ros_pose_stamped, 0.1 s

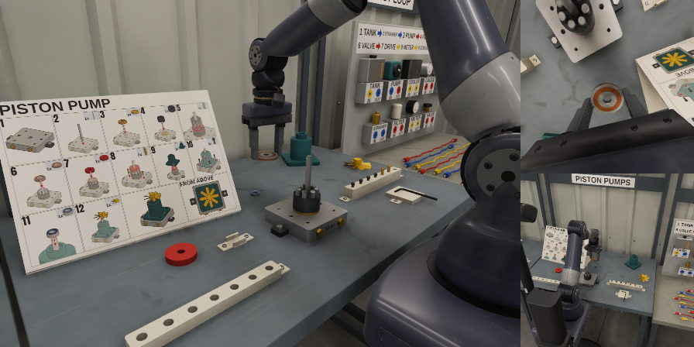R 552 -6 123, 1 -1 -100, 18 98 0, 56. Base. Camera -19 519 352, 70 -62 -34, -66 -75 1
pose: {position: {x: 0.5523, y: -0.0063, z: 0.1229}, orientation: {x: 0.088, y: 0.996, z: -0.002, w: 0.005}}
gripper: {position: 0.0560}
base: {forward: 0.0000, left: 0.0000, turn_left: 0.000}

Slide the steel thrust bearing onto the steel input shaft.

pose: {position: {x: 0.5006, y: -0.0020, z: 0.1513}, orientation: {x: 0.088, y: 0.996, z: -0.002, w: 0.001}}
gripper: {position: 0.0480}
base: {forward: 0.0000, left: 0.0001, turn_left: 0.000}
